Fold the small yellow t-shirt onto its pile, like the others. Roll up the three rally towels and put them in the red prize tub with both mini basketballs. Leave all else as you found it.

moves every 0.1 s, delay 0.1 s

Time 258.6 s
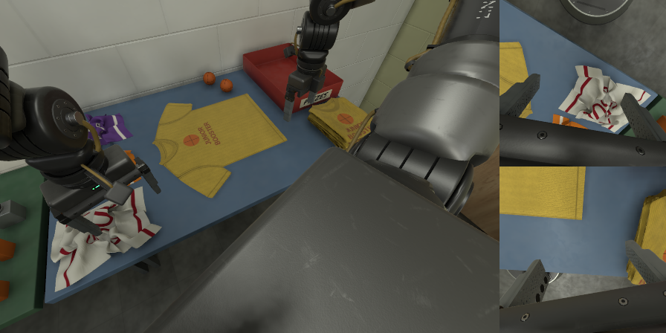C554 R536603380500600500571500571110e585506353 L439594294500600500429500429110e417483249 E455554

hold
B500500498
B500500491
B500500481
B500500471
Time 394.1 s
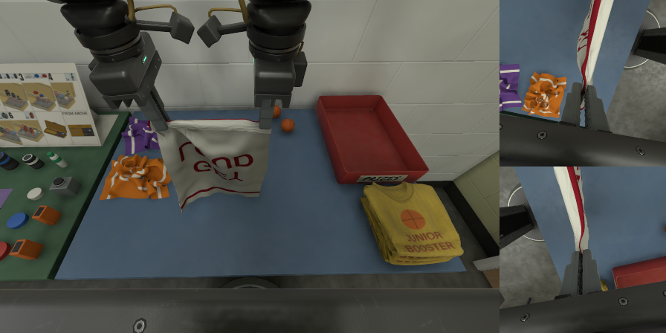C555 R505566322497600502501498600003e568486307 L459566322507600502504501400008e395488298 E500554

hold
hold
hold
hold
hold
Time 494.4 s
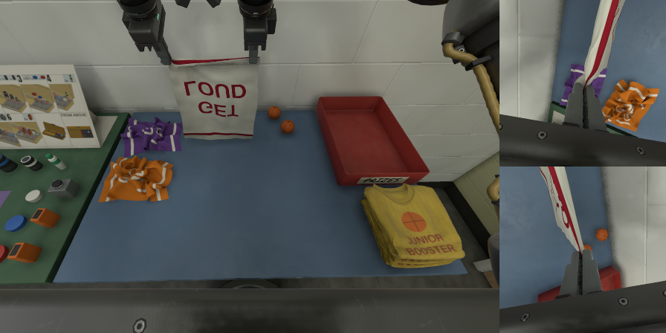C554 R501571387499595532498468595003e543505319 L445571386499595532502532405003e407502316 E500554

R500516495495500499500 L499516495495500500500
R500516489495500500500 L500516489495500500500
R501517483494500500500 L501516483494500500500
R502518479493500500500 L501517479493500500500
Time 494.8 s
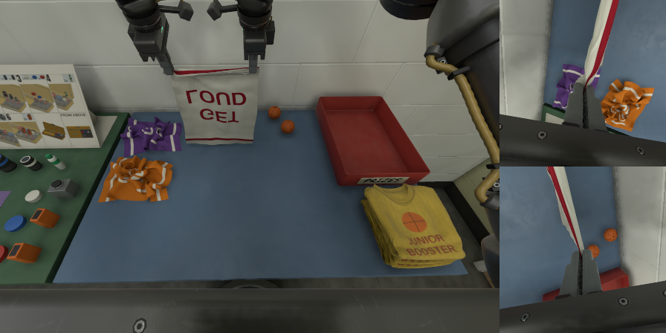C555 R500578385499597526497474597003e543508321 L445578383500597526502526403003e407505317 E500554

R502519478492500499500 L501519477492500500500
R501521477492500499500e505502502 L500522478492499500500e497502500
R500524476491500499500e504501501 L500523477491500500500
R501525475490500500500e505504503 L500525475490500500500e499503501
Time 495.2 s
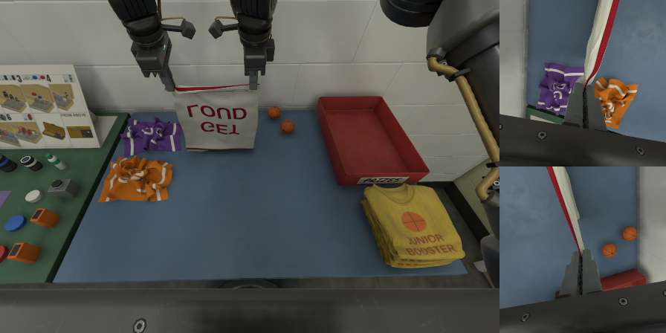C555 R501586376500599516497484599003e545509322 L445586375500599515503515401003e405507318 E500554

R502525475490500500500 L500525474490500500500
R502526474490500500500 L501526475490500500500
R501526475490500500500 L501526475490500500500
R501526475490500499500 L500526475490500500500
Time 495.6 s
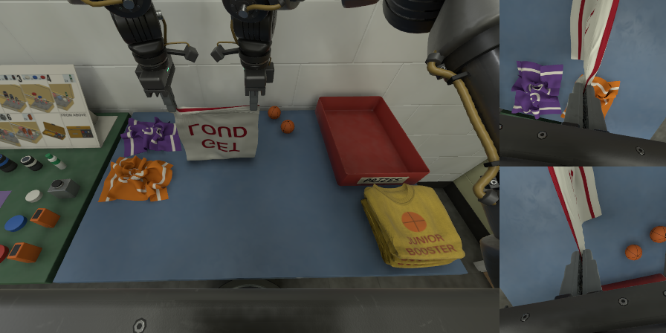C555 R501596366500600502497498600003e548514325 L445596365500600502502502400003e404511320 E500554

R501525475490500499500 L500525475490500500500
R501524474490500500500 L500524475490500500500
R501525475490500500500 L501525475491500500500
R501525476491500500500 L501525475491500500500
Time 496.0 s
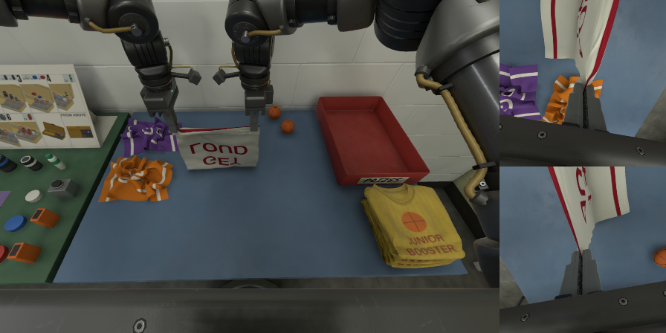C555 R501606356500599489497511599003e550521328 L445606355500599488503488401003e403517322 E500554

R501525476491500499500 L501525476491500499500
R501525475490500499500 L500525475490500499500
R501524475490500499500 L500524475491500500500
R501524476491500500500 L500524476491500500500
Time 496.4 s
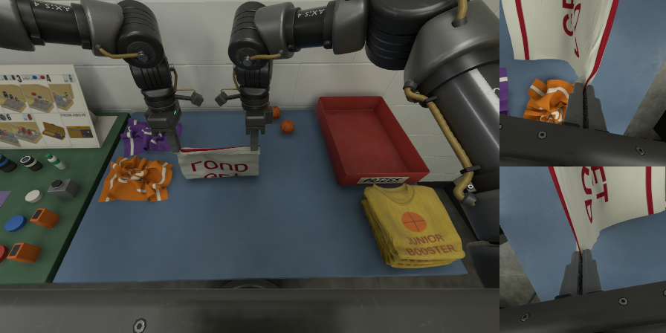C555 R502616346501597476497524597003e550529330 L446616345501597476502476403003e402524324 E500554

R501523476492500500500 L501524476491500500500
R501523475492500500500 L501523476491500500500
R501522476492500500500e501517503 L501522476492500500500
R501522476492500500500 L500522476492500500500
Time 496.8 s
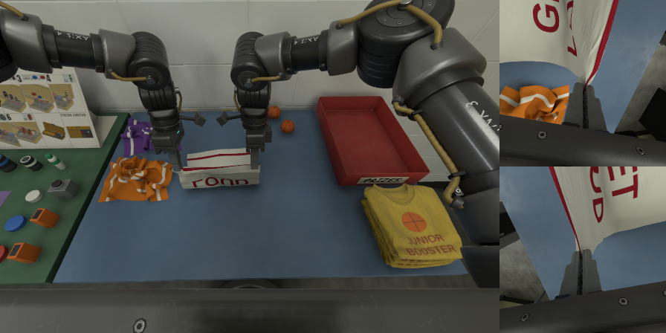C555 R502626336501594465497535594003e551537332 L446626335501593464502464407003e402532326 E500554

R501521477492500500500 L500521477493500500500
R501522476492500499500 L500521476493500500500
R502521477493500499500 L501521477493500500500
R501521477493500500500 L501521477493500500500
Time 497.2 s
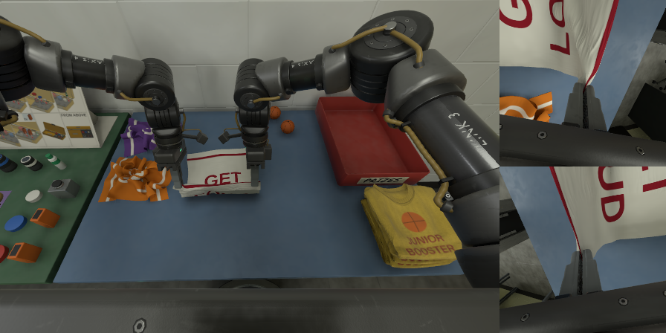C555 R502635327501589455498545589003e551545333 L446635326501589455502455411003e401540328 E500554

R501520477493500500500 L501520477493500499500
R501519477494500500500 L501518477494500499500
R501516479495500500500 L500516479494500500500
R501514480495500500500 L500514480495500500500
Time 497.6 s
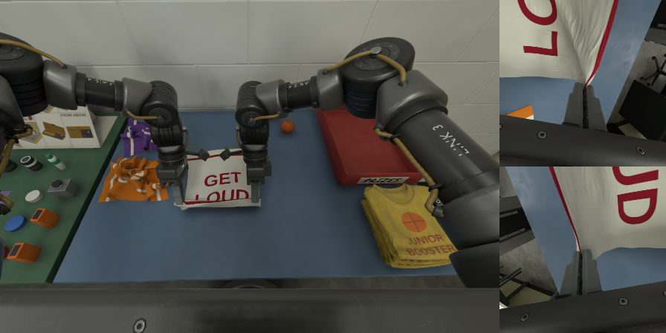C555 R502643318501585447498553585003e552554333 L446643317501585447502447415003e401548328 E500554

R501511481495500500500 L500511481496500500500
R501509481496500500500 L500509481496500500500
R500507481497500500500 L500508481497500500500
R501507482497500499500 L501507482497500500500
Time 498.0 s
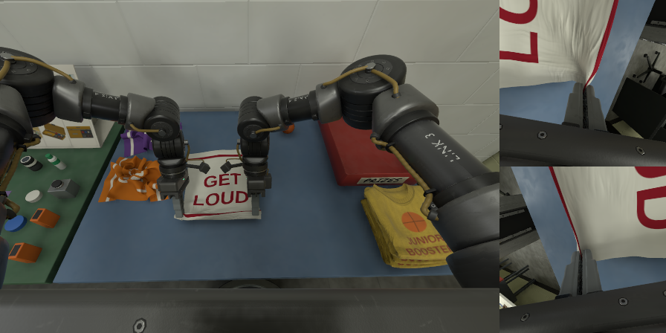C555 R502647310501582442498558582003e554559333 L447647309501582442502442418003e400553328 E500554

R501506486496500499500 L500506486497500500500
R501505491496500500500 L500505491496500500500
R500504497495500500500 L500504497495500500500
R500503501495500500500 L500503501494500500500
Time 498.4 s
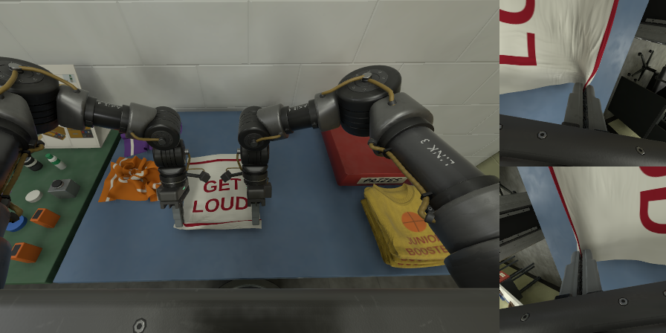C555 R503649306501579438498562579003e553563332 L447650304502579439502438421003e400556328 E500554

R500503504494500500500 L500503505494500500500
R500503506493500500500 L499503506493500500500
R500504508492500499500 L500503507493500500500
R500504508493500499500 L499504508493500500500
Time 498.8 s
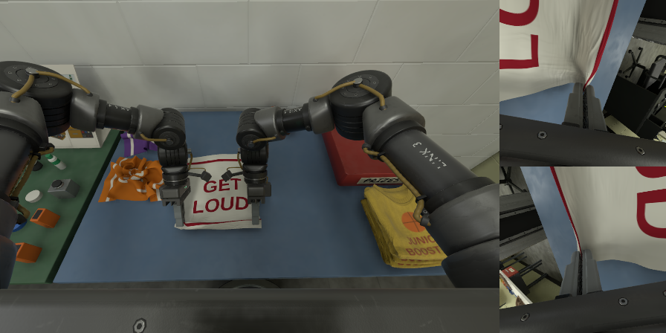C555 R502651307501573431498569573003e548564331 L446651306502573432502432427003e405558329 E500554

R500504508494500499500 L499505508494500500500
R500505507495499500500 L500505507494500500500
R500506507495499500500 L500506507495500500500
R500506507496500500500 L500506507496501500500
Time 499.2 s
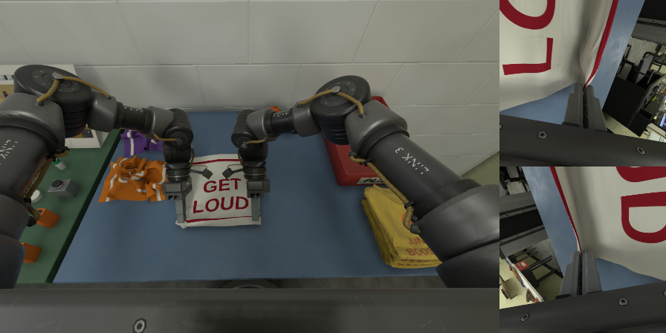C555 R502653311502567426498574567003e540566329 L447653309502567425502425434003e412561331 E500554

R500504505
R501502502499500500500 L500501502499500500500
hold
R500500499
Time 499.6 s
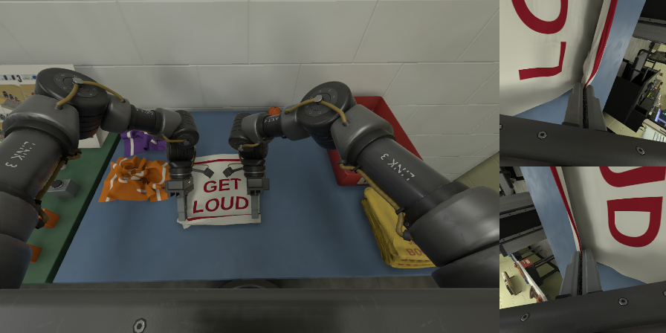C555 R502654312502564423498577564003e537567328 L446654311502564423502423436003e414562331 E500554

hold
R500498496501500500500 L500498497501500500500
R501495490503500500500 L500495491503500500500
R501492485504500500500 L501492485505500500500
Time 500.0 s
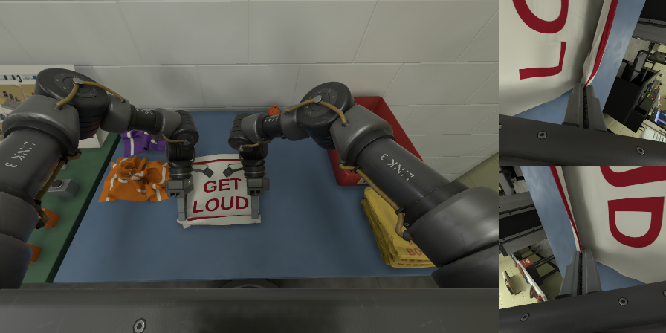C555 R502654311502565424498576565003e540567329 L447654310502565424502424435003e412562331 E500554

R501492483505500500500 L501492482505500500500
R501493481505500500500 L500494480505500501500
R501495478505500500500 L500496478505500501500
R501496478505500500500e520500503 L501496479505500500500
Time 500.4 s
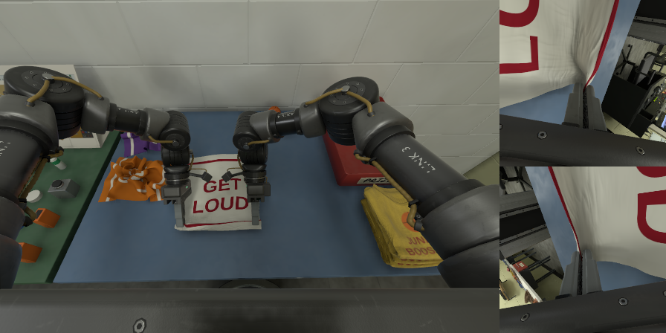C555 R502651304502570429498571570003e551567331 L447651303502570429502429430003e403560329 E500554

R501497481505500500500e515499502 L501497481505500500500
R500498488 L500498488
R500500497499500500500 L500500497499500500500
R500501505496500500500 L500501505496500500500
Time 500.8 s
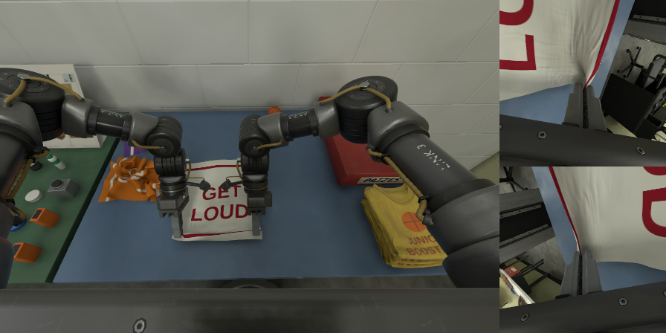C554 R503650298502574433499567574003e554567332 L447650297502574433502433426003e399560327 E500554

R500502510494500500500 L499502510494500500500
R500502512494500500500 L499502512494500500500
R500502513495500500500 L499502513495500500500
R500502514496500500500 L500502514496500500500
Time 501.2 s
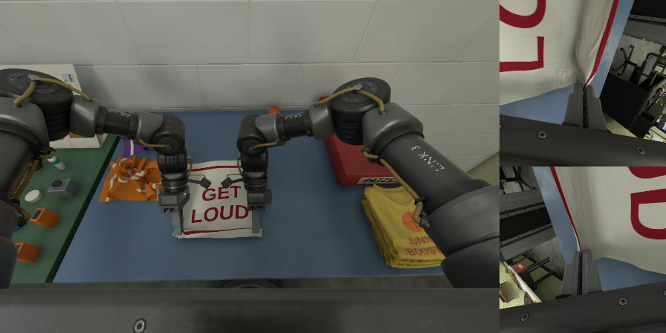C555 R502650301501569427499573569003e550567331 L447650300502569428502428431003e404561329 E500554

R500503516496499500500 L500503515496500500500
R500504516497499500500 L499504516496501500500
R499505516498500500500 L499505516
R500505513498500500500 L499505514499500500500
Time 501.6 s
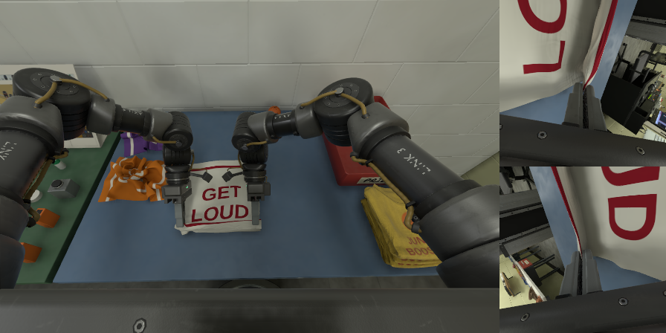C555 R502652308502565424498576565003e542567330 L447652306502565424502424435003e411562331 E500554

R500506512 L500505511
R500505508500500499500 L500505508
hold
hold
